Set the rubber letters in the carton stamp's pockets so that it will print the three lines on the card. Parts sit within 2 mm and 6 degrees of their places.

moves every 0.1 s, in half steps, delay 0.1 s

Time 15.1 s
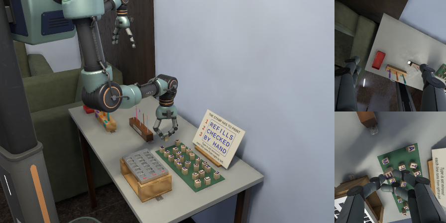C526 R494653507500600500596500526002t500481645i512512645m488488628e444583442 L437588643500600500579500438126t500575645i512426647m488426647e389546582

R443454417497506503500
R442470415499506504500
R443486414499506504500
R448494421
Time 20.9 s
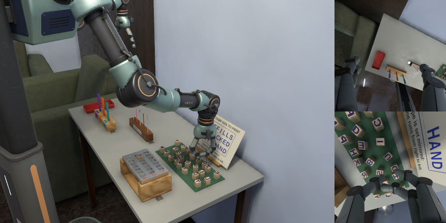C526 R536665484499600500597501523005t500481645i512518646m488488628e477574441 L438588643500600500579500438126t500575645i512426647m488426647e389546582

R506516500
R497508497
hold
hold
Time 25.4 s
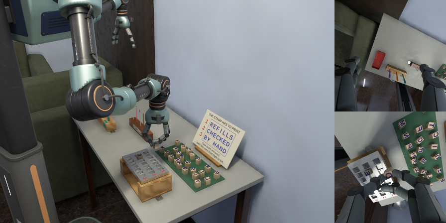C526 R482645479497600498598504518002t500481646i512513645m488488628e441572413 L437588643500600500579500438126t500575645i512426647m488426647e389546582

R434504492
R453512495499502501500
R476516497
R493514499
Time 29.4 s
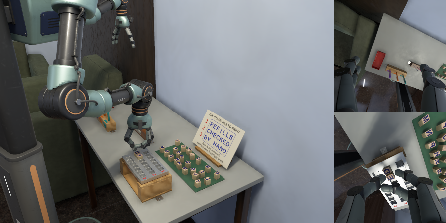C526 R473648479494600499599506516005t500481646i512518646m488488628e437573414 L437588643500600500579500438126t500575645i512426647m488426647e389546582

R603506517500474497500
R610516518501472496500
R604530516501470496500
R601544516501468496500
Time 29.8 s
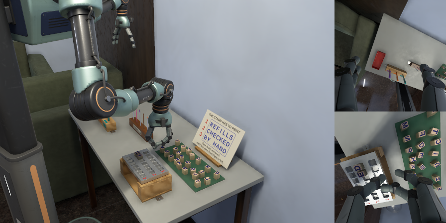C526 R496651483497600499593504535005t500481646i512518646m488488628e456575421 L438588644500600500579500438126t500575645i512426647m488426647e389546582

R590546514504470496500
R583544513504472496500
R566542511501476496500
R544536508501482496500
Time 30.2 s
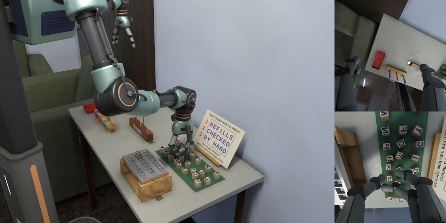C526 R516661486499600500584501555005t500481646i512518646m488488628e465577433 L437588643500600500579500438126t500575645i512426647m488426647e389546582

R521526503
R506518500
R499510499
hold
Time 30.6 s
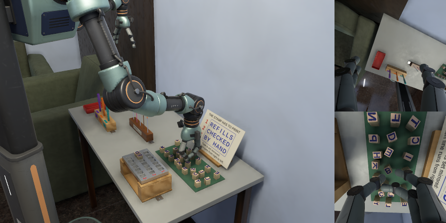C526 R521667487500600500580500560005t500481646i512518646m488488628e467577437 L437588643500600500579500438126t500575645i512426647m488426647e389546582

R497498500500500500500
hold
hold
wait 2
R497502497
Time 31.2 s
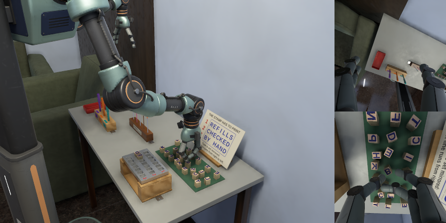C526 R521668487500600500580500560005t500481646i512518646m488488628e467577437 L437588643500600500579500438126t500575645i512426647m488426647e389546582

R497510497
R497518500
R497522500
R499518499
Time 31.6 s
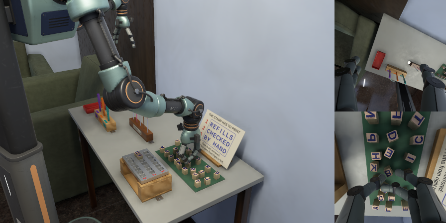C526 R520671487500600500580500560005t500481646i512518646m488488628e466578439 L437588643500600500579500438126t500575645i512426647m488426647e389546582

R500510500
hold
R499498501
hold
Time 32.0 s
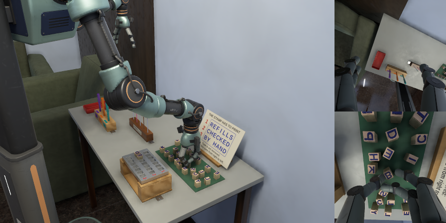C526 R521673487500600500580500560005t500481646i512518646m488488628e467578440 L437588643500600500579500438126t500575645i512426647m488426647e389546582

hold
Ri500497501
Ri500494498
Ri500493498
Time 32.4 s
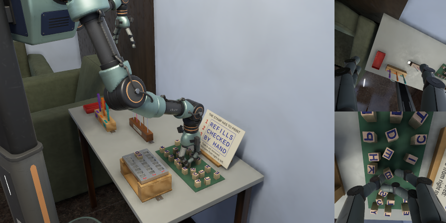C526 R521673487500600500580500560003t500481646i512516646m488488628e467578440 L437588643500600500579500438126t500575645i512426647m488426647e389546582

Ri500493498
Ri500494499
Ri500494499
Rt500500499i500493497
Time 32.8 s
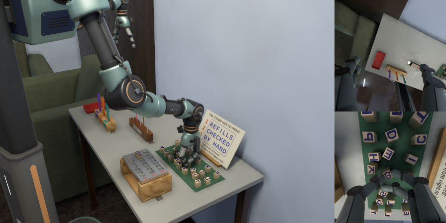C526 R521673487500600500580500560001t500480646i512509645m488488628e467578440 L437588643500600500579500438126t500575645i512426647m488426647e389546582

Rt500501499
Rt500503498
Rt500505498
Rt500506498
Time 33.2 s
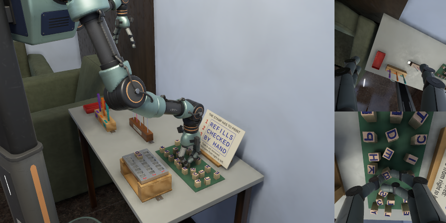C526 R521673487500600500580500560001t500480645i512507643m488488628e467578440 L437588643500600500579500438126t500575645i512426647m488426647e389546582

Rt500508498
R499496499
R499486499
R497472497
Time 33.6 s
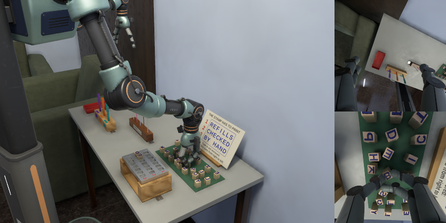C526 R521672487500600500580500560000t500482645i512508644m488488628e467578440 L437588643500600500579500438126t500575645i512426647m488426647e389546582

R494452495500498500500
R487438488500492500500
R467434473499480501500
R448434459497468500500
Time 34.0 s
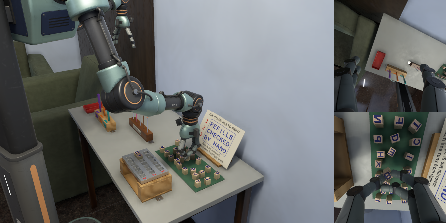C526 R517660484500600500575500566000t500482645i512509644m488488628e465576429 L437588643500600500579500438126t500575645i512426647m488426647e389546582

R436438448497458500500
R427440440496452502500
R423450439495448503500
R420462436496446502500
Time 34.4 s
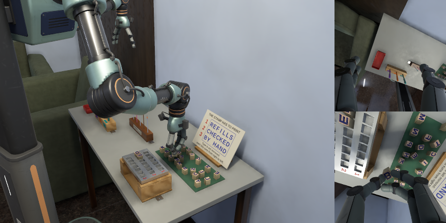C526 R502648472500600497549503587000t500482645i512509644m488488628e462566409 L437588643500600500579500438126t500575645i512426647m488426647e389546582

R416478432496444502500
R416492432496446502500
R426498439496450499500
R433500445496452499500
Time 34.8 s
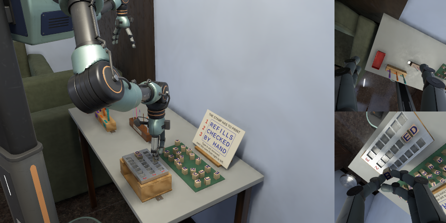C526 R485645458502600494510506599000t500482645i512509644m488488628e456554394 L437588643500600500579500438126t500575645i512426647m488426647e389546582

R447506457497460500500
R462510471497470500500
R481514485497482500500
R491514495
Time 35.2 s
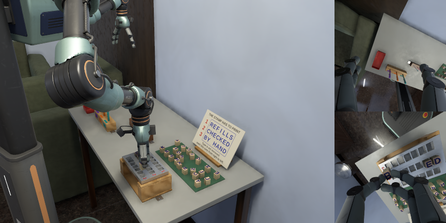C526 R477647451504600493486508599000t500482645i512509644m488488628e448551390 L437588643500600500579500438126t500575645i512426647m488426647e389546582

R497510500
R499502499
hold
hold
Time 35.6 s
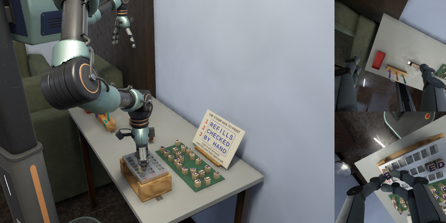C526 R477649451504600492486508599000t500482645i512509644m488488628e447552391 L437588643500600500579500438126t500575645i512426647m488426647e389546582

hold
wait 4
R500500497506504503500
R501500496509508505500
R503500497510510507500
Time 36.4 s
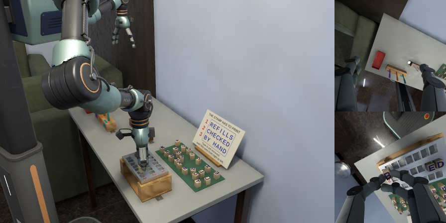C526 R477649451502600495488505599000t500482645i512509644m488488628e450550390 L437588643500600500579500438126t500575645i512426647m488426647e389546582

R501500499510508507500
R500502497506506505500
R500506497504504504500
R500512500
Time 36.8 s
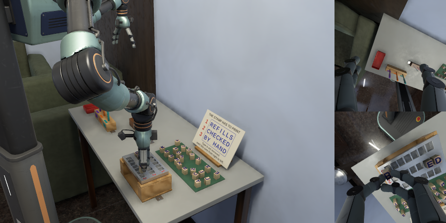C526 R478650450498600500493499600000t500482645i512509644m488488628e455547388 L438588643500600500579500438126t500575645i512426647m488426647e389546582

R497516500
R497518500
R497518500
R499516499
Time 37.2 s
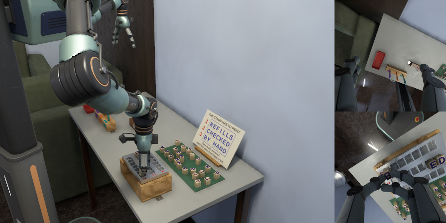C526 R478653451497600501494498600000t500482645i512509644m488488628e451550390 L437588643500600500579500438126t500575645i512426647m488426647e389546582

R499510499
R499504499
R497500500
hold
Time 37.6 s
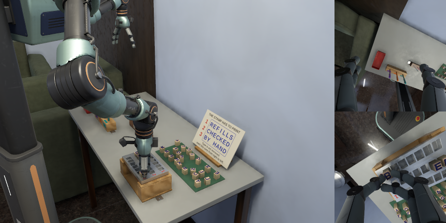C526 R478656450497600501494498600000t500482645i512509644m488488628e450552391 L437588643500600500579500438126t500575645i512426647m488426647e389546582

hold
Rt500498501i500503500
hold
Ri500503500
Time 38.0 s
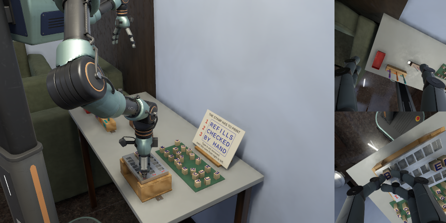C526 R478656450497600501494498600001t500481646i512510644m488488628e450552391 L437588643500600500579500438126t500575645i512426647m488426647e389546582

Ri500503499
Ri500503500
Rt500501500i500503500
Ri500504500
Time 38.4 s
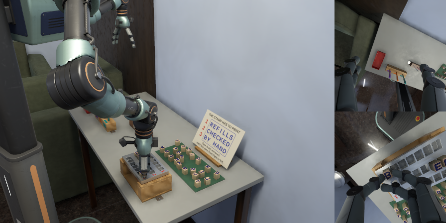C526 R478656451497600501494498600003t500480646i512513644m488488628e450552391 L437588643500600500579500438126t500575645i512426647m488426647e389546582

Ri500504500
hold
Ri500502500
hold
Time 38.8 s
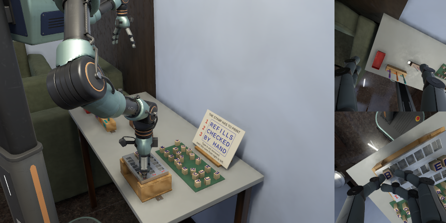C526 R478656450497600501494498600005t500481646i512518644m488488628e450552391 L437588643500600500579500438126t500575645i512426647m488426647e389546582

hold
R499484499
R500470500
R512464505i500500501
R526466513500498500500i500499501
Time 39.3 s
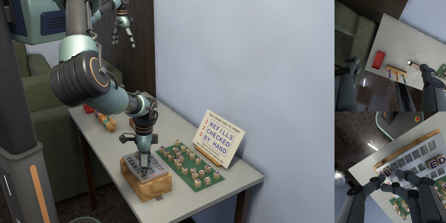C526 R479651451497600502494498600005t500481646i512518644m488488628e455548389 L437588643500600500579500438126t500575645i512426647m488426647e389546582

R554476527499496499500i500498501
R581492538499494499500
R597502547500492500500i500499501
R602506551501490499500i500500501
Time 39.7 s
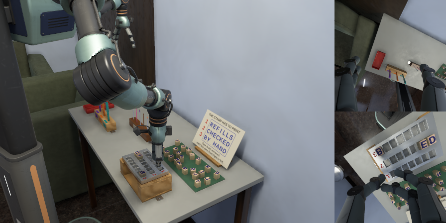C526 R495648459497600501489499599004t500481646i512517645m488488628e466552396 L437588643500600500579500438126t500575645i512426647m488426647e389546582

R602516551500490497500i500501501
R600526550500490497500i500501501
R598534550500490497500
R597538547500490497500
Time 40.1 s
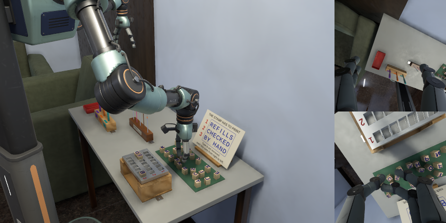C526 R518654470498600501482499598005t500481646i512518646m488488628e471566414 L437588643500600500579500438126t500575645i512426647m488426647e389546582

R592538545500490497500
R581536541500490497500
R567534533498492496500
R549530523498494496500
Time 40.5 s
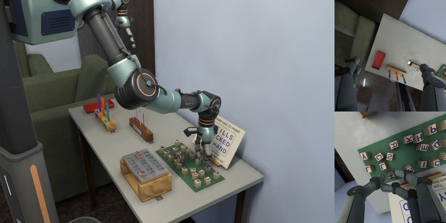C526 R536663480499600500475499597005t500481646i512518646m488488628e478572436 L438588644500600500579500438126t500575645i512426647m488426647e389546582

R525524511
R506518503
R499508499
hold
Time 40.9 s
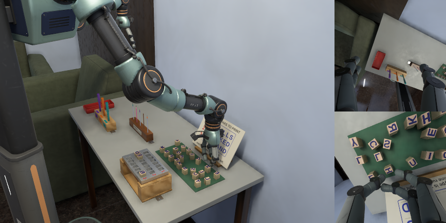C526 R540667481500600500473500596005t500481646i512518646m488488628e480573443 L437588643500600500579500438126t500575645i512426647m488426647e389546582

R497498500500500500500
hold
hold
hold
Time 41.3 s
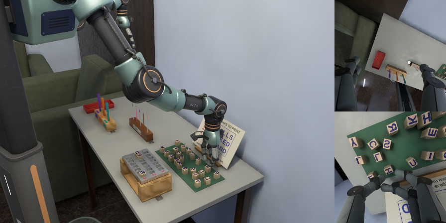C526 R540668482499600500473500596005t500481646i512518646m488488628e480573443 L437588643500600500579500438126t500575645i512426647m488426647e389546582

hold
R497502495
R498510493500502500500
R498518496
R497520500
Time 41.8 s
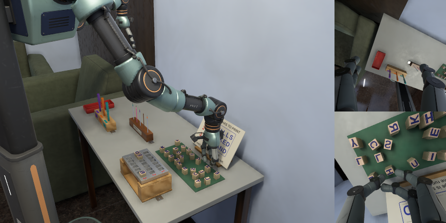C526 R540669481499600500474500597005t500481646i512518646m488488628e480573445 L437588643500600500579500438126t500575645i512426647m488426647e389546582

R496516502
R497510503
hold
hold
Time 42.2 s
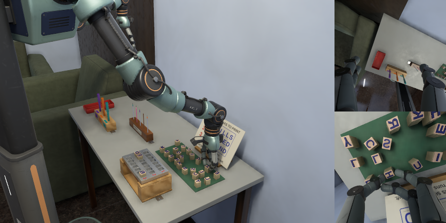C526 R540673481499600500474500597005t500481646i512518646m488488628e481573447 L437588643500600500579500438126t500575645i512426647m488426647e389546582

hold
hold
Ri500493498
hold
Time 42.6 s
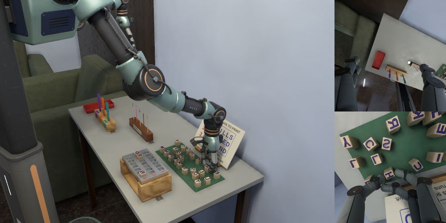C526 R540673481499600500474500597005t500481646i512518646m488488628e480573447 L437588643500600500579500438126t500575645i512426647m488426647e389546582

Ri500494498
Rt500500499i500494498
Rt500501498i500494498
Ri500494498
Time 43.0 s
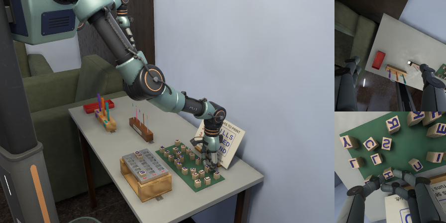C526 R540673481499600500474500597003t500480646i512512645m488488628e480573447 L437588643500600500579500438126t500575645i512426647m488426647e389546582

Rt500503498
Rt500506498
Rt500507499
hold
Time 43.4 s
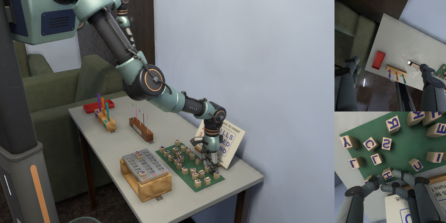C526 R540673481499600500474500597003t500480645i512511645m488488628e480573447 L437588643500600500579500438126t500575645i512426647m488426647e389546582

hold
hold
R496484499
R496470499
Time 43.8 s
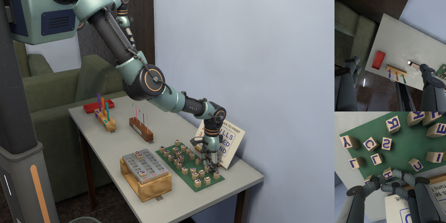C526 R540673481499600500474500597002t500481645i512512645m488488628e480573446 L437588643500600500579500438126t500575645i512426647m488426647e389546582

R493452496500504500500
R483440492500512500500
R455440487499526499500
R427446480499542499500
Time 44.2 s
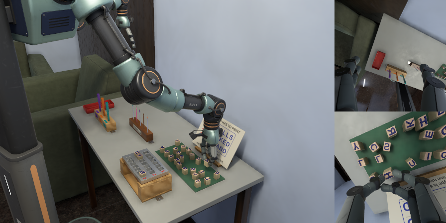C526 R537662480500600500481500598002t500481645i512512645m488488628e477572434 L438588643500600500579500438126t500575645i512426647m488426647e389546582

R408452474500554500500
R399452471499562501500
R395452470499568501500
R397456471499572501500
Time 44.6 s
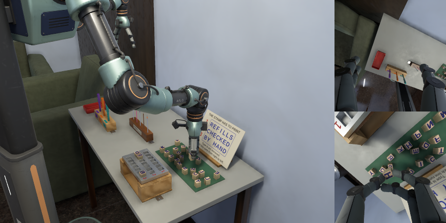C526 R517652474500600499522501598002t500481645i512512645m488488628e468567414 L437588643500600500579500438126t500575645i512426647m488426647e389546582

R394464472497576503500
R394474472497576503500
R391486469497574503500
R392494467499572501500
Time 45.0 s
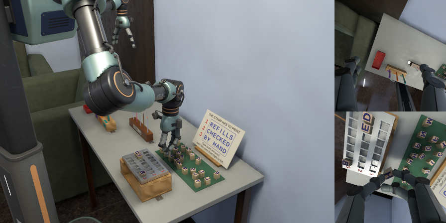C526 R494645468498600497570503571002t500481645i512512645m488488628e459560401 L437588643500600500579500438126t500575645i512426647m488426647e389546582

R401498470499568501500
R412500475497562503500
R431504481499554501500
R451510486500544503500
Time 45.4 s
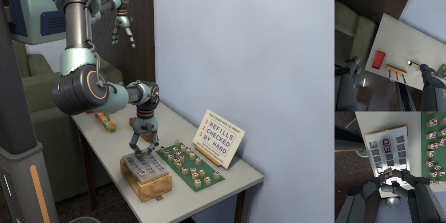C526 R474645462495600498595505530002t500481645i512512645m488488628e444558395 L437588643500600500579500438126t500575645i512426647m488426647e389546582

R473514492500524503500
R490516496
hold
R500502500500500500500
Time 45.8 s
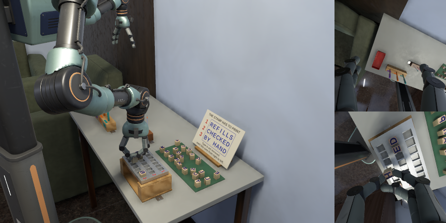C526 R469649460494600498599506515002t500481645i512512645m488488628e440558396 L437588643500600500579500438126t500575645i512426647m488426647e389546582

hold
hold
hold
R497502497503504497500
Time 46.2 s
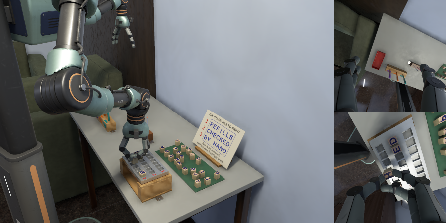C526 R469649460494600498599506515002t500481645i512512645m488488628e440558396 L437588643500600500579500438126t500575645i512426647m488426647e389546582

R498508496505508494500
R497514497504506496500
R499518499
R500518500
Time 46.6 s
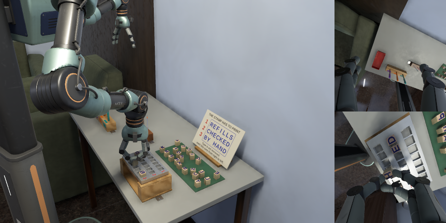C526 R469652460497600501599503511002t500481645i512512645m488488628e438559396 L437588643500600500579500438126t500575645i512426647m488426647e389546582

R499518499
R497514500
R499510499
R499504499
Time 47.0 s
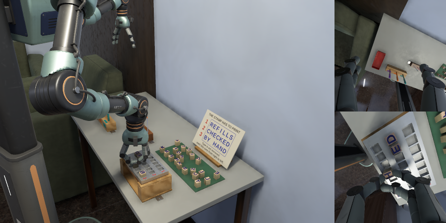C526 R469655460497600501599503511002t500481645i512512645m488488628e436560398 L437588643500600500579500438126t500575645i512426647m488426647e389546582

hold
hold
Rt500499500i500503499
hold
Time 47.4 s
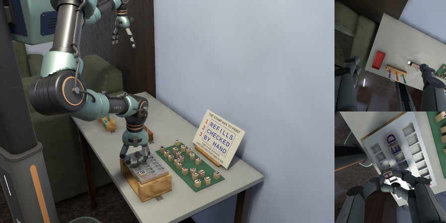C526 R469655460497600501599503511002t500481645i512513645m488488628e436560398 L437588643500600500579500438126t500575645i512426647m488426647e389546582

Ri500503499
Rt500501500i500503500
Ri500504501
hold
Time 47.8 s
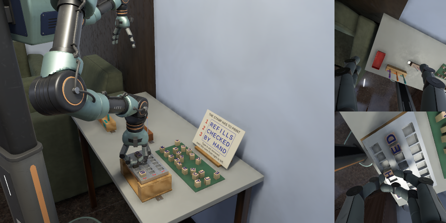C526 R469655460497600501599503511005t500481646i512517644m488488628e436560398 L437588643500600500579500438126t500575645i512426647m488426647e389546582

Ri500502501
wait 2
R499486499t500501499
R500472500
R511464499
